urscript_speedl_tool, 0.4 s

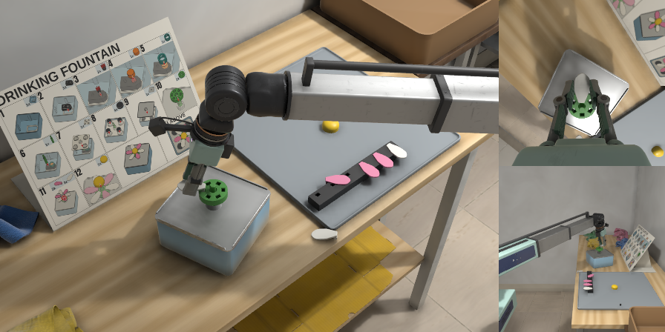R -107 952 868, -31 95 0, -5 -1 100, 26. Base. Camera 1109, 0 72 69, 100 0 0

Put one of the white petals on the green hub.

speedl(in_tool([-0.005, -0.001, 0.017, 0.00, 0.00, 0.00]), a=5)
rq_move(255)
set_base([0.000, 0.000, 0.000])
